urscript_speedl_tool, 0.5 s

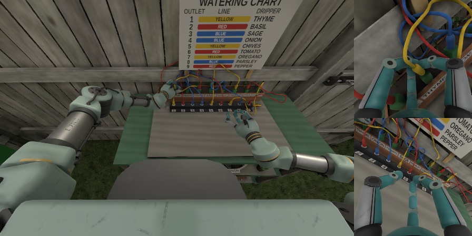R 296 470 381, -10 22 97, 99 0 10, 17, tips 0 -34 147, 8 4 147, -6 4 146. L -17 504 656, 38 22 90, 92 0 -39, 8, tips 0 20 130, 4 10 131, 5 -1 130. Base. Head 0 53. Camera 632, 0 80 60, 100 0 0

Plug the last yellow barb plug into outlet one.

speedl(in_tool([0.000, 0.000, 0.000, 0.00, 0.00, 0.00]), a=5) # right
rq_move(227) # right
set_thumb([0.000, 0.000, 0.000]) # right
set_index([0.000, 0.000, 0.000]) # right
set_middle([0.000, 0.000, 0.000]) # right
speedl(in_tool([0.003, 0.001, -0.002, 0.00, 0.00, 0.00]), a=5) # left
rq_move(228) # left
set_thumb([0.000, -0.017, -0.006]) # left
set_index([-0.001, -0.001, -0.003]) # left
set_middle([0.000, 0.000, -0.003]) # left
set_base([0.000, 0.000, 0.000])
set_head([0.00, 0.00])
